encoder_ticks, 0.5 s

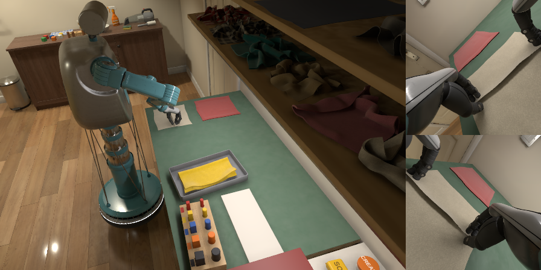R joints 69 23 -121 109 15 -80 120, 378 -91 16, 0 0 -100, 99 -10 0, 6, tips 15 31 125, 22 52 126, 4 53 126. L joints 19 26 -53 106 1 -67 48, 413 99 15, 0 0 -100, -98 19 0, 9, tips 15 -30 124, 21 -54 126, 4 -54 125. Torso joints 366. Base. Camera -10 -1548 1033, 29 74 -60, 91 -40 -6
2836,2311,676,3291,2214,1143,3414,6,15,31,125,22,52,126,4,53,126,2269,2343,1451,3251,2059,1287,2589,9,15,-30,124,21,-54,126,4,-54,125,366,0,0,2048

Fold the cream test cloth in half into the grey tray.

2834,2310,674,3287,2213,1145,3414,0,17,60,115,19,33,118,5,41,121,2267,2342,1450,3248,2057,1290,2589,0,17,-46,120,20,-40,121,4,-46,123,366,0,0,2048
